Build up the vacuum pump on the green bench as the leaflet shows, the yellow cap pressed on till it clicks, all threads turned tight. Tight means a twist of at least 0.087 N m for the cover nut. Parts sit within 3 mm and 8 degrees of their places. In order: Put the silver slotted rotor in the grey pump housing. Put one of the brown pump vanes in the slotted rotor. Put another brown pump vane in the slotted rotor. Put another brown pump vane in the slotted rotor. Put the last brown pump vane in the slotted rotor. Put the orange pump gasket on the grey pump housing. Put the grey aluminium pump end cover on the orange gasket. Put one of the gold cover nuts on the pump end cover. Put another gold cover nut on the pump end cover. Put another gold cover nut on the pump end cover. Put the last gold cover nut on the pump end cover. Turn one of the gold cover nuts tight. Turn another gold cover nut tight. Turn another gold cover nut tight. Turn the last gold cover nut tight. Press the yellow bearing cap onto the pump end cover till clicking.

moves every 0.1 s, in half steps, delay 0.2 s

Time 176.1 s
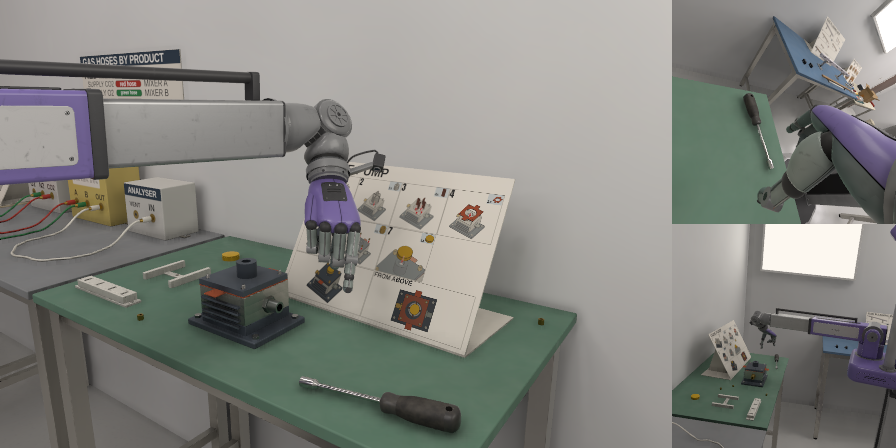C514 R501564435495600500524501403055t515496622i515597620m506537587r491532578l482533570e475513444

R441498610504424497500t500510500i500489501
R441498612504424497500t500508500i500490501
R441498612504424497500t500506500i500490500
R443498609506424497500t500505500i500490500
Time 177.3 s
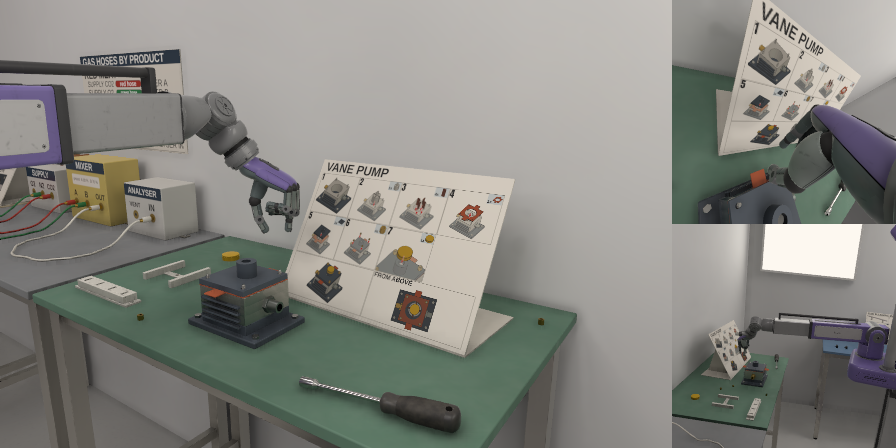C514 R471562495499600498598502519011t515525622i515566623m506537587r491532578l482533570e433511465

R474598546502468502500t501509497i501490498m500499497r500499497l501499498
R487610522502484502500t500501500i500501500m500499500r500500499l501500501
R497602505m500500501
R500580498i499506501r500500501
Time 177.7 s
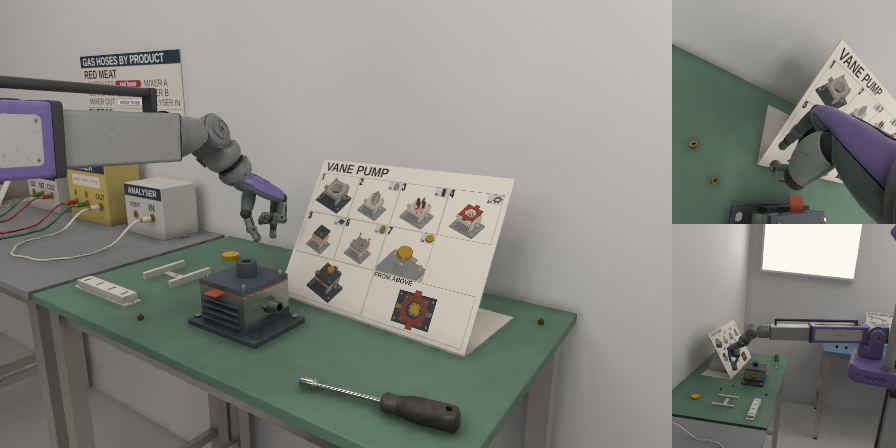C514 R463574511500600499585501553003t515531622i516561622m506536586r491531578l482532570e430521471

R499544496
R499518496502500500500l500500501
hold
hold
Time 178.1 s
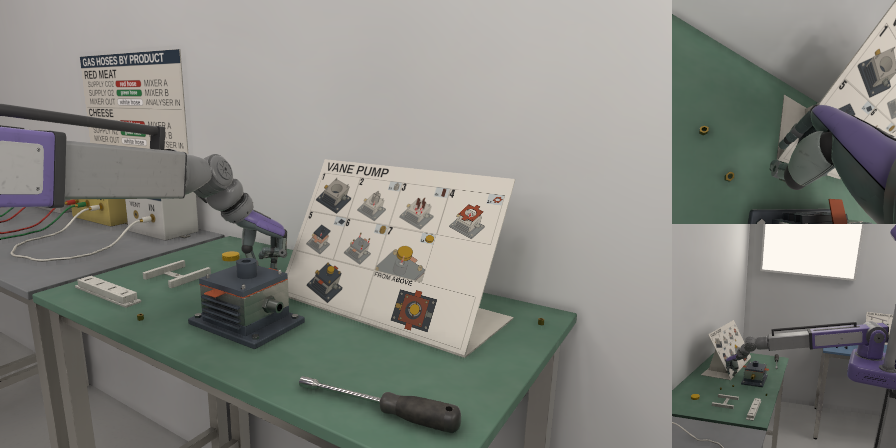C514 R463590511500600499584501554005t515530622i515565623m506536587r491532579l482532570e430535471

R472498500500488500500
R444502502500476500500
R424516505500468500500
R428534504500470502500
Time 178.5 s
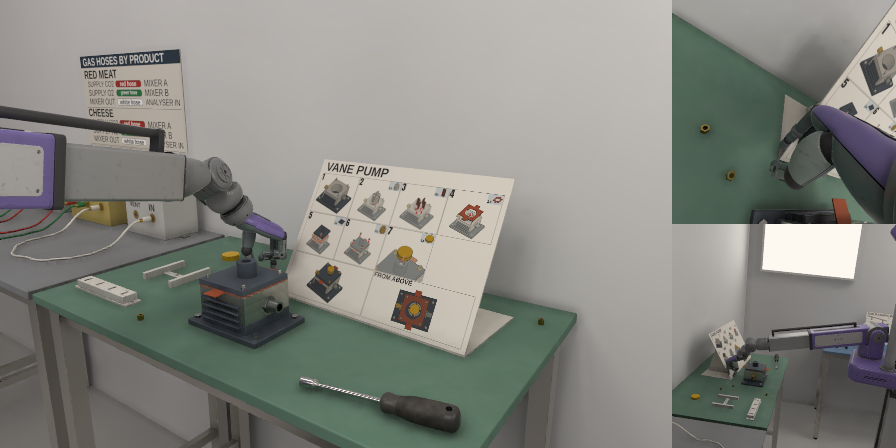C514 R462590512500600500583500556006t515530622i515565623m506536587r491531579l482532570e429535471

R452546503500480502500
R478546499502490502500
R496532499
hold
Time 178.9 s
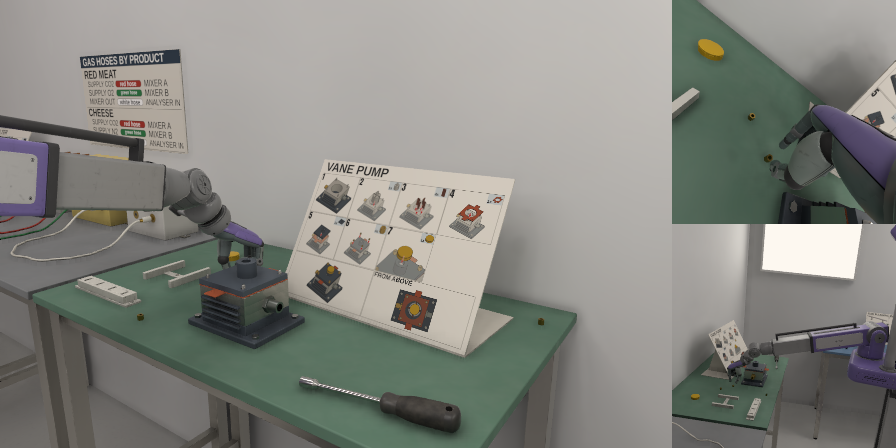C514 R449596513500600499571500570006t515530622i515565623m506536587r491531579l482532570e421540469

R500502498500500500500
Rt500501500
hold
R502500498t500504500i500498500
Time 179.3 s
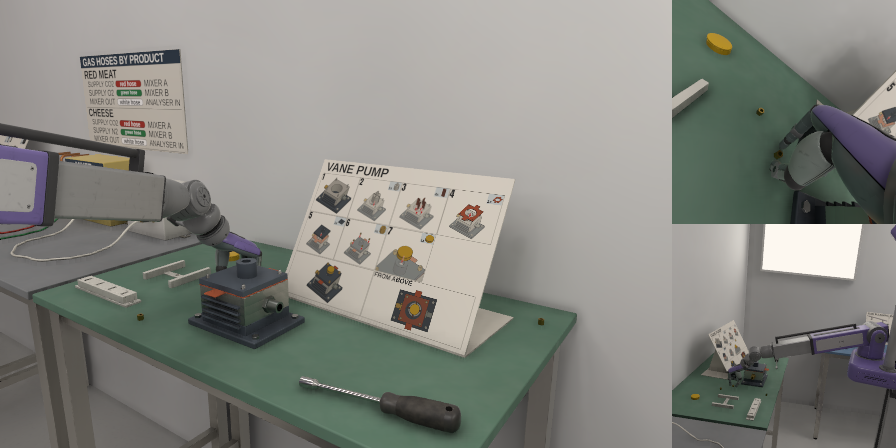C514 R448600513500600500570500571006t515530622i515565623m506536587r491531579l482532570e421543468

Rt501505500i501497500
Rt501505500
Rt501505500i501496499
Rt500505500i500495499
R502502498t500505500
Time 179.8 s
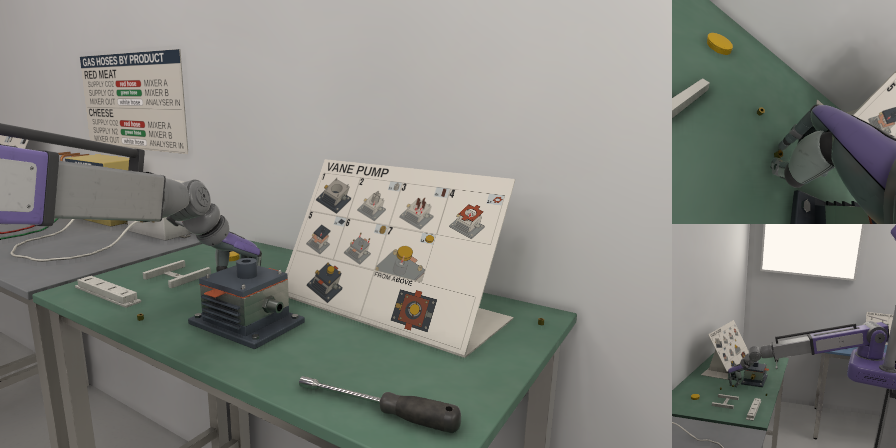C514 R448600513500600500570500571001t515534622i516562622m506536587r491531579l482532570e421543468

Rt500505500i499503501
Rt500503499i500501500
Rt501507497i501496499m500499498r500499497l501500499
Rt501511496i502490498m500498496r500499496l502499496
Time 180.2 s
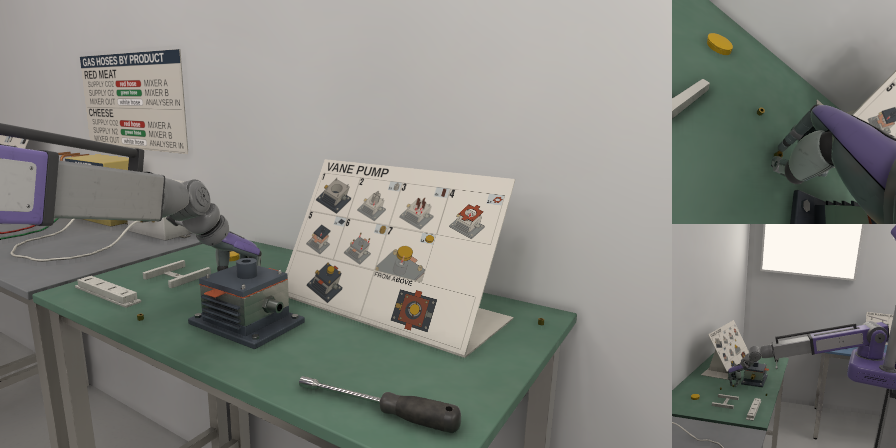C514 R448600513500600500570500571000t515536623i516561622m506536587r491531579l482532570e421543468

R502496498i501491498m500498496r500499496
R502488498m500498496r500499496l502499496
R502478498m500498496r500499496l501499496
R502468498m500498496r500499496l501499496
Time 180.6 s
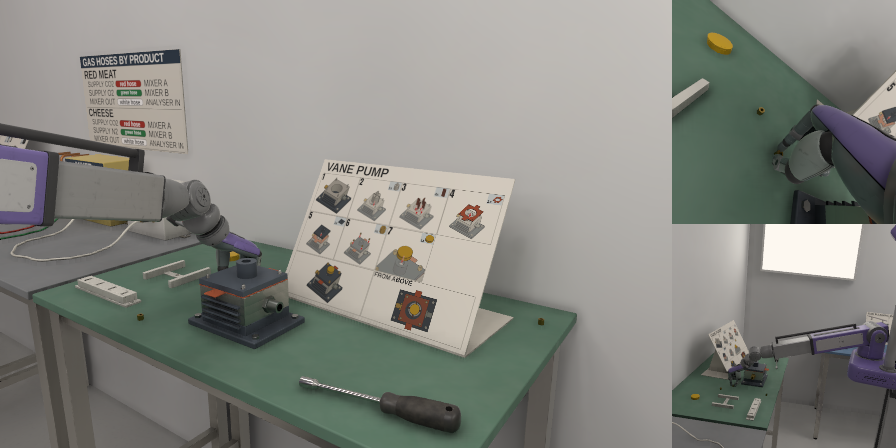C514 R448600513500600500570500571000t515538622i516559622m506535584r491531576l483531567e421543468

R500470498t501510496m501498496r500499496l501499496
R500480498m501499496r500499496l501500497
Rm501499496r500499496l501500497
Rm500499496r500499496
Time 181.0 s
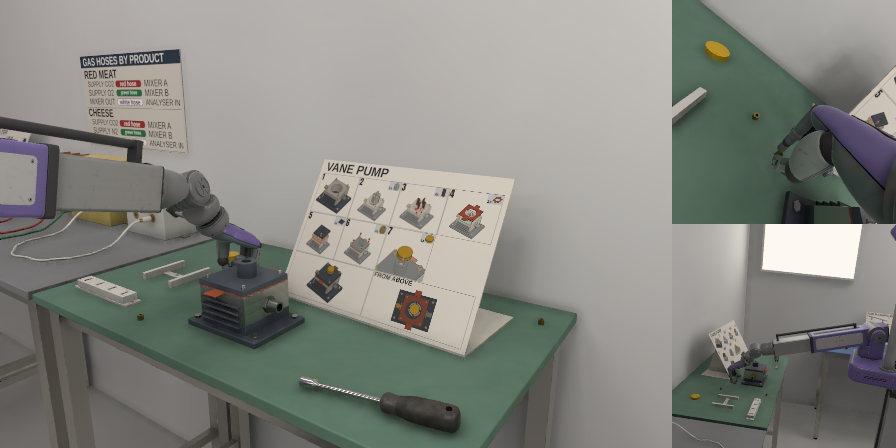C514 R448595513500600500570500571000t515538622i516558622m507533581r492529571l484530562e421539468

Rm500499496r500499496l500501498
R500494498500498500500m500499496r500500496
R500468498500488500500m500499496r500500496l500501499
R502438498500474500500m500499496l500501499
R503404493500454500500
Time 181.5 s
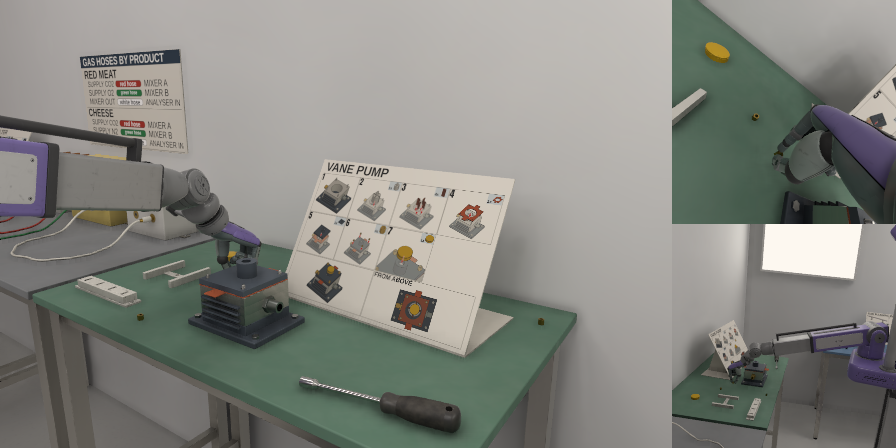C514 R448595513500600500570500572000t515538622i516558622m507532576r492528567l483530558e421539468

R505390489500434500500
R505402481500416500500m500501498r500501497
R510430474500404502500
R512462468500398502500
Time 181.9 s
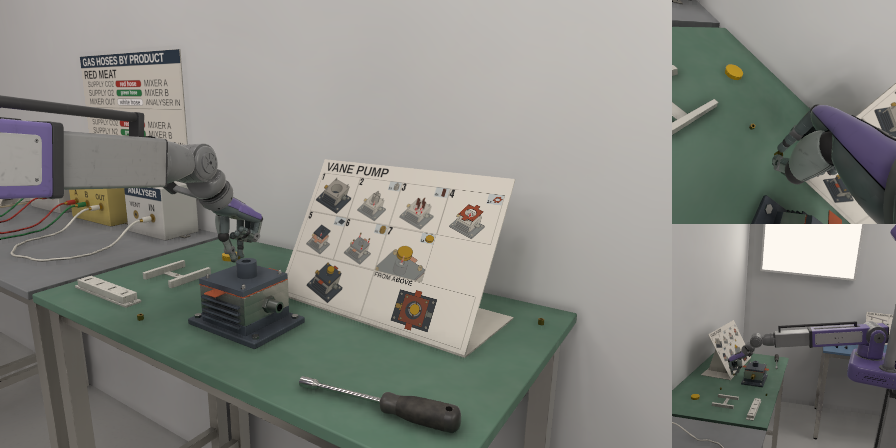C514 R448580512500600499549501587000t515538622i516558622m507531572r492528565l483531556e426526464

R515482463502394502500
R515494462502394502500
R514498460501392504500
R513498462498394502500
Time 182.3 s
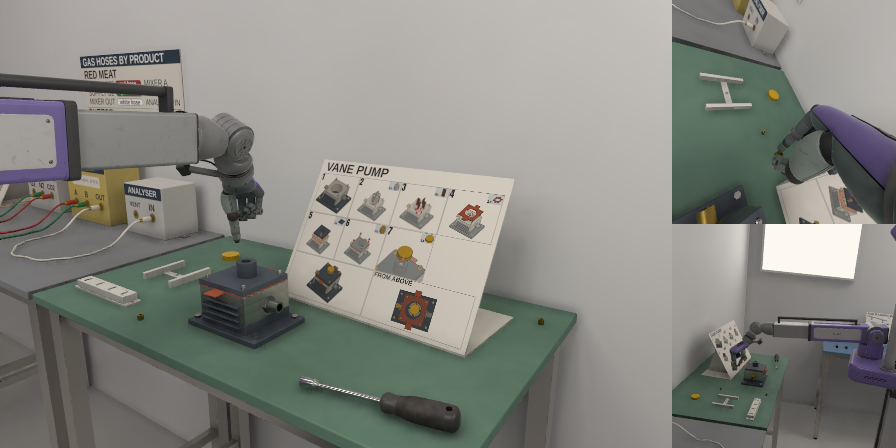C514 R450570507501600499487501599000t515538622i516558622m507532570r492529564l483531556e443518460

R515498462498396502500
R514500460498396502500
R514500460498396502500
R514500460496396501500
